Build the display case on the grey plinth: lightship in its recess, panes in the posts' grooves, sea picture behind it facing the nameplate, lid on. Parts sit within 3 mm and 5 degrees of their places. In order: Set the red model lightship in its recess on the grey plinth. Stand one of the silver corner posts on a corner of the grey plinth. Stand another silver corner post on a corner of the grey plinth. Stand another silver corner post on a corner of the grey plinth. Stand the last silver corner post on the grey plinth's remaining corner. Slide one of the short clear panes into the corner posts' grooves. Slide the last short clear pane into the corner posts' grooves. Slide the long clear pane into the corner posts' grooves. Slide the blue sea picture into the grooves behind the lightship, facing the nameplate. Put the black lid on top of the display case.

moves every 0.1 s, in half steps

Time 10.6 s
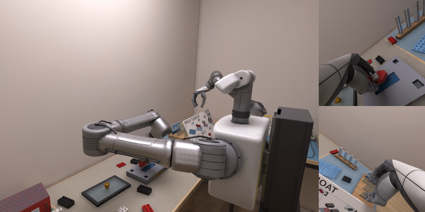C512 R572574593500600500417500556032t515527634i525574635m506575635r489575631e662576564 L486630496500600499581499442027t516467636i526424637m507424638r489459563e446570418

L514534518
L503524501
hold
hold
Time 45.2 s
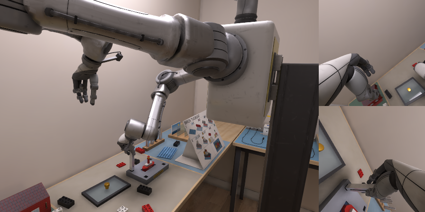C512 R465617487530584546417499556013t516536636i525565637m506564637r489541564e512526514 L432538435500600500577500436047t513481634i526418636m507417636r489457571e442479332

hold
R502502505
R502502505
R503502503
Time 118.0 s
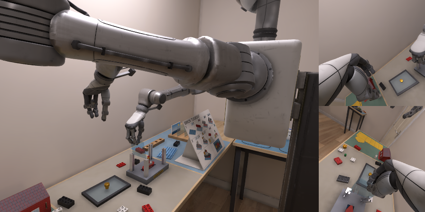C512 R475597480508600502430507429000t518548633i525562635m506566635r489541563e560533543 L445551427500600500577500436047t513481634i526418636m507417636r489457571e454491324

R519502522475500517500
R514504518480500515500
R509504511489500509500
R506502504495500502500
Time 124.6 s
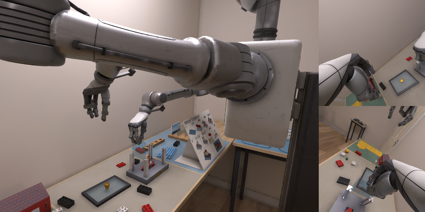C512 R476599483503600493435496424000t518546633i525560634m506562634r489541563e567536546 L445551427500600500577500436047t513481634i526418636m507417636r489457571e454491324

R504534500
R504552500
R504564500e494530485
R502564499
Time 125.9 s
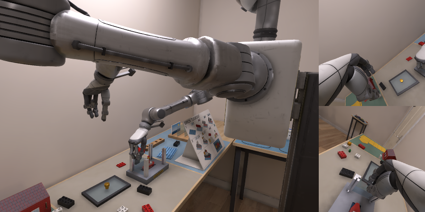C512 R476621483503600493435496424000t518545633i525560634m506562634r489541563e567547541 L445551427500600500577500436047t513481634i526418636m507417636r489457571e454491324

Ri500501500m500501500
R503496501
Rt500500499i500501500m500502500
R502496499t500499500i500501500m500502500
R504494498t499495500i500505500m500505500
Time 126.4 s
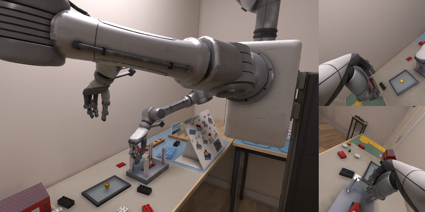C512 R476620483503600493435496424003t518544633i525562635m506564634r489541563e566547541 L445551427500600500577500436047t513481634i526418636m507417636r489457571e454491324

R504492498t498491501i500507501m500506501r500501504
R503484501t499491501m500504501r500501505
R503474501r500502506
R503464501m500499501r500502504
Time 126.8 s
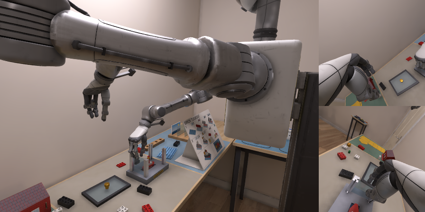C512 R476617483503600493436496424018t516534634i525568636m506569635r489542568e567545542 L445551427500600500577500436047t513481634i526418636m507417636r489457571e454491324

R504460500t500498500
R504472498
Rr500500501
hold
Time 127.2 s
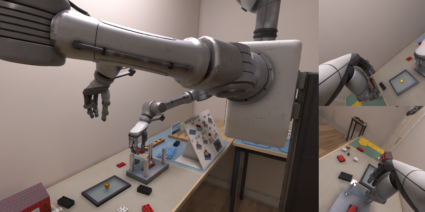C512 R476612483503600493435496424020t516533634i525569636m506568636r489543571e567542543 L445551427500600500577500436047t513481634i526418636m507417636r489457571e454491324

hold
R503494501 L503494501
R503480501e495480498 L504480500e497484503
R503464501e495462498 L504464500e497466503
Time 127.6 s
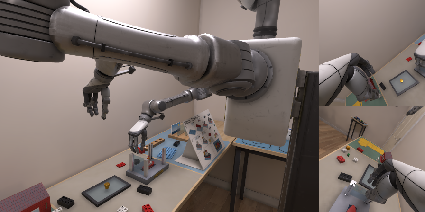C512 R476609483503600493435496424020t516532634i525569636m506568636r489543571e567541543 L444548427500600500577500436047t513481634i526418636m507417636r489457571e454490324

R504452498e495454498 L504452498e497458503
R504452498e497456499 L504452498e497460503
R503458501e497460497 L503458501e498462505
R503472501e497470497 L503472501e496472506
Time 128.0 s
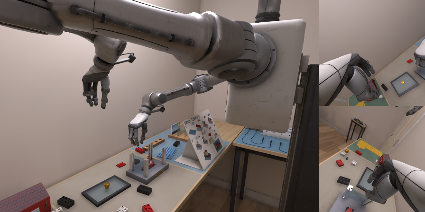C512 R476599483503600493435496424020t516532634i525569636m506568636r489543571e567531543 L445539427500600500577500436047t513481634i526418636m507417636r489457571e454480323

hold
hold
hold
hold
L504496500
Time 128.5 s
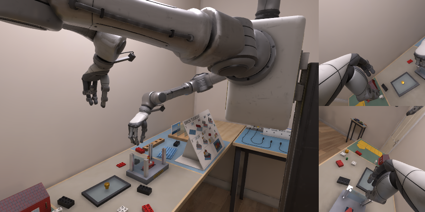C512 R476599483503600493435496424020t516532634i525569636m506568636r489543571e567529543 L444538427500600500577500436047t513481634i526418636m507417636r489457571e454479323

L504496500 B500498500
B500488500
B500472500
B499460501
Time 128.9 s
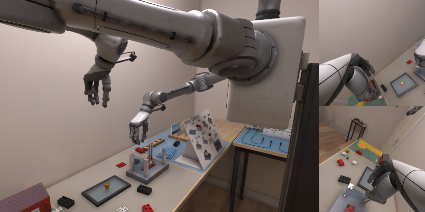C512 R478599486503600494436497424020t516532634i525569636m506568636r489543571e570529548 L446539429501600501577500436047t513481634i526418636m507417636r489457571e457479328

B499459501
B500467500
B500482499
hold
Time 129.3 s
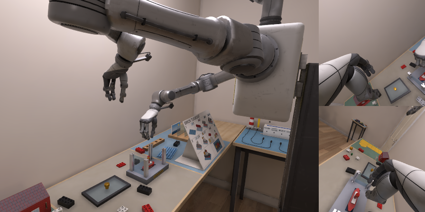C512 R489599501502600492436495424020t516532634i525569636m506568636r489543571e578529559 L458537446500600499577500436047t513481634i526418636m507417636r489457571e465479340

hold
hold
hold
hold
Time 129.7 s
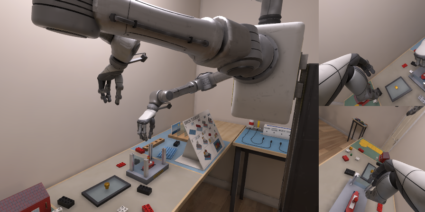C512 R486599497503600494436497424020t516532634i525569636m506568636r489543571e577529559 L454539440501600501577500437047t513481634i526418636m507417636r489457571e465479339

hold
hold
hold
hold
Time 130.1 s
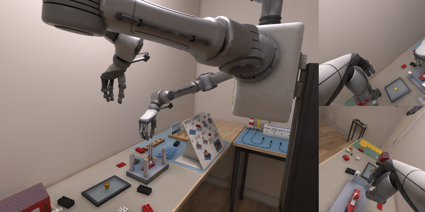C512 R487599499503600493435496424020t516532634i525569636m506568636r489543571e578529559 L456538443500600500577500436047t513481634i526418636m507417636r489457571e465479339

R512500517500506500500t500499501i500501500m500502500
R527504543497514499500t499496501i500505500m500505500
R541506569496520500500t499495500
R549508583496524500500
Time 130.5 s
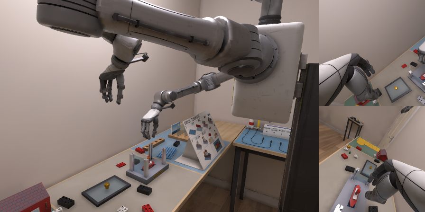C512 R492600506503600491429496430027t515529635i525572636m506572636r489543571e586529563 L455538442501600500577500436047t513481634i526418636m507417636r489457571e465479339

R553508591496526500500
R553510591497528497500
R553510591497528497500
R553510591497528499500e569480518
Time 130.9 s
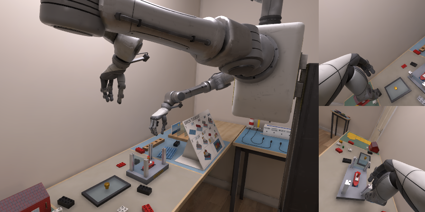C512 R503602526501599488416494446030t515527634i525573636m506573636r489543571e604527568 L456538442500600500577500436047t513481634i526418636m507417636r489457571e465479339

R553510592496528500500
R554508594495530498500
R553510592497528497500
R553510591497528499500
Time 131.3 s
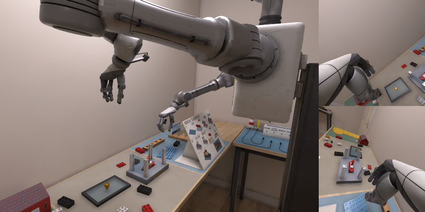C512 R514604546499599484406494466030t515527634i525573636m506573636r489543571e619523570 L456538442500600500577500436047t513481634i526418636m507417636r489457571e465479339

R553510591497528499500
R553508591497528497500
R553508591495528498500
R551508591496528500500
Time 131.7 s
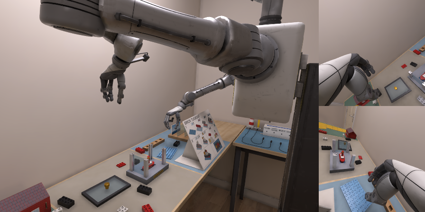C512 R525607566497598481401494487030t515527634i525573636m506573636r489543571e630519570 L456538442500600500577500436047t513481634i526418636m507417636r489457571e465479339

R553510591497528499500e526486500
R553510592497530497500
R553508592497530497500
R552510589497528497500
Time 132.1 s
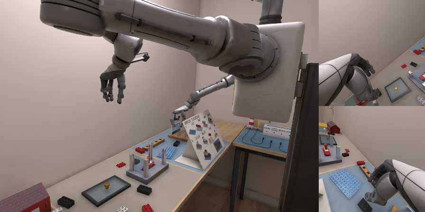C512 R537609586493597479401495509030t515527634i525573636m506573636r489543571e636517570 L456538443500600500577500436047t513481634i526418636m507417636r489457571e465479339

R553508591497528499500
R553508591497528499500
R553508591497528499500e503508497
R553508591497528497500e495510498
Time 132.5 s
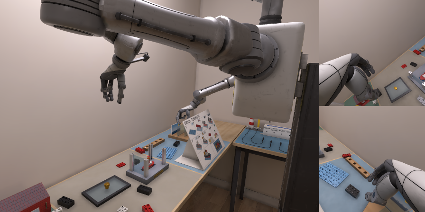C512 R548611606489597477405496529030t515527634i525573636m506573636r489543571e639518569 L456538443500600500577500436047t513481634i526418636m507417636r489457571e465478339

R553510591497528497500e490518498
R551512587497528499500e484524498
R544520577497528499500
R538532562498526496500
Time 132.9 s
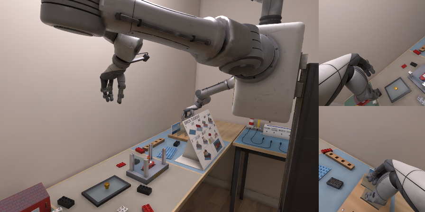C512 R559615626485596477413499549030t515527634i525573636m506573636r489543571e637523568 L456538443500600500577500436047t513481634i526418636m507417636r489457571e465478339

R521542534499518498500
R507546510500510500500
R499544498502506499500
R498536496
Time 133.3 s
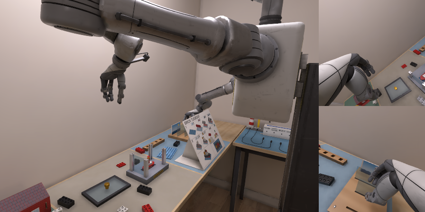C512 R562625630484596477418500557030t515527634i525573636m506573636r489543571e632531566 L456538443500600500577500436047t513481634i526418636m507417636r489457571e465479339

R500520496
hold
hold
hold
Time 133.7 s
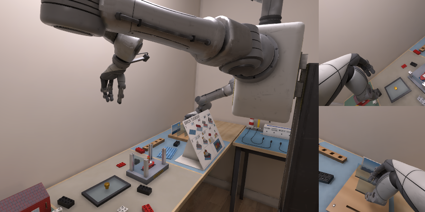C512 R562628630484596477418500558030t515527634i525573636m506573636r489543571e630533565 L456538443500600500577500436047t513481634i526418636m507417636r489457571e465479339

hold
hold
R499494498
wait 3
Rt501507501i502496500m501496501r500500496
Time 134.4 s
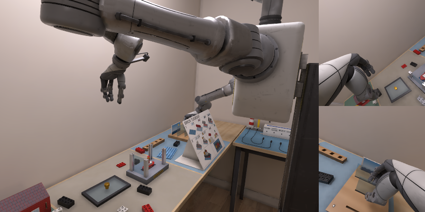C512 R561627630484596478418500557030t515527634i525573636m506573636r489543571e630533566 L456538443500600500577500436047t513481634i526418636m507417636r489457571e465479339

Rt501508500i501494499m500493498
Rt502510500m500492498r500499496
Rt502512498i499494499m500492497r500498497
Rt502512498i499495500m500493498r500498497
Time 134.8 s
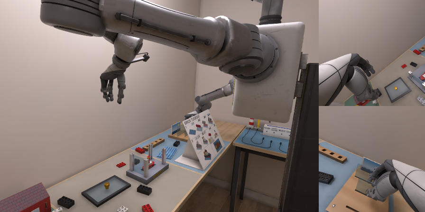C512 R561627630484596478418500557011t517538634i526567635m507564634r489542566e630533566 L456538443500600500577500436047t513481634i526418636m507417636r489457571e465479339

Rt502510498i499495500m500493498r500499497
Ri499494499m499494498r500499498
Rt501508498i499493498m499493497
Rt502511497i499493497m499492496
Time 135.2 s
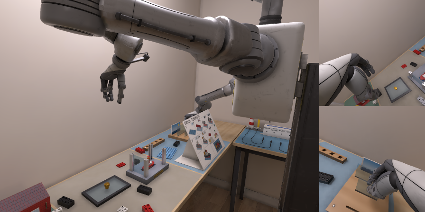C512 R561627630484596478418500557000t518544633i525560634m506560633r489541563e630533566 L456538443500600500577500436047t513481634i526418636m507417636r489457571e465479339

Rt502513496i499492497
Rt503515495i498492497m500492496
Rt504518493
R500494496
R500480496
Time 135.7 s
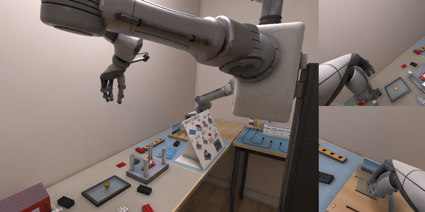C512 R561627630484596478418500557000t518546634i524560634m507560633r489541563e631533566 L456538443500600500577500436047t513481634i526418636m507417636r489457571e465479339

R501464497
R501450497
R501444497
R501450497e511462510
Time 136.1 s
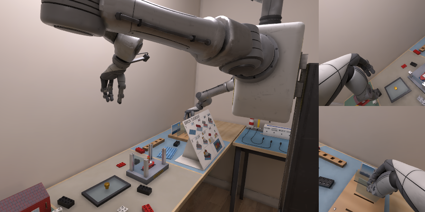C512 R561617630484596478418500558000t518546634i524560634m506559633r489541563e636526567 L456538443500600500577500436047t513481634i526418636m507417636r489457571e465479339

R500464496
R500478496
R501492497
hold
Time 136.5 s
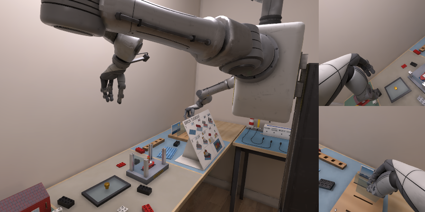C512 R561614630484596478418500557000t518546634i524560634m506559633r489541563e637521568 L456538443500600500577500436047t513481634i526418636m507417636r489457571e465479339

hold
hold
hold
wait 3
R491492475499492498500
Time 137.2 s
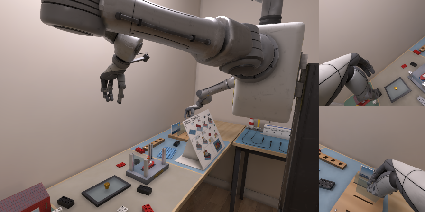C512 R561614630484596477418500557000t518546634i524560634m506559633r489541563e637521568 L456538443500600500577500436047t513481634i526418636m507417636r489457571e465479339

R477488451500484496500
R464482433501476493500
R455478417501470493500
R450478406501468493500e485474511
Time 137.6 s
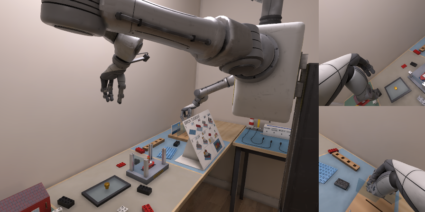C512 R553611615494597476409504540000t518546634i524560634m506559633r489541563e638517569 L456538443500600500577500436047t513481634i526418636m507417636r489457571e465478339

R449478404500468491500
R448478405500466491500
R449478404500466491500
R449478402499466492500
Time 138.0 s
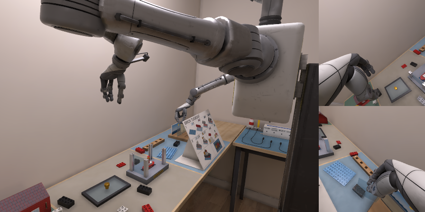C512 R542607595506597477402510517000t518546634i524560634m506559633r489541563e634512571 L456538443500600500577500436047t513481634i526418636m507417636r489457571e465479339

R449476402499466492500
R449478402500466491500e452500506
R449480404500466491500e443502505
R449480402500466491500e443506503
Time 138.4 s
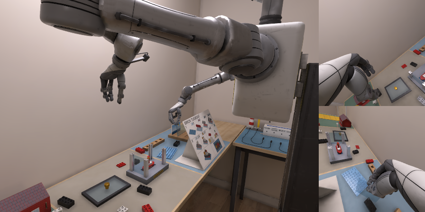C512 R531602574519596480402517491000t518546634i524560634m506559633r489541563e626512572 L456538443500600500577500436047t513481634i526418636m507417636r489457571e465478339

R449480402499466492500e437508501
R449478402499466492500
R449478404500466491500
R451480403500466491500
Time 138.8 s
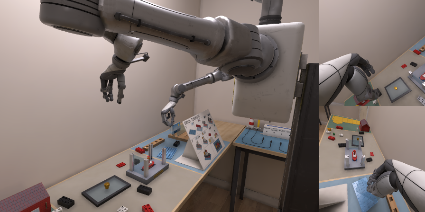C512 R520598554529595487409524467000t518546634i524560634m506559633r489541563e612514572 L456538443500600500577500436047t513481634i526418636m507417636r489457571e465479339

R451478402500468491500
R451478402500468491500
R449478404500466491500
R451480403500466491500e396502471
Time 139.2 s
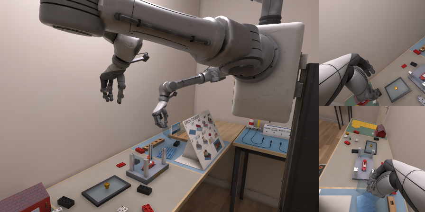C512 R509594533538592496422530445000t518546634i524560634m506559633r489541563e594516569 L456538442500600500577500436047t513481634i526418636m507417636r489457571e465479339

R451480403500466491500
R451480402499468492500
R452484405499468492500
R462498418501470493500
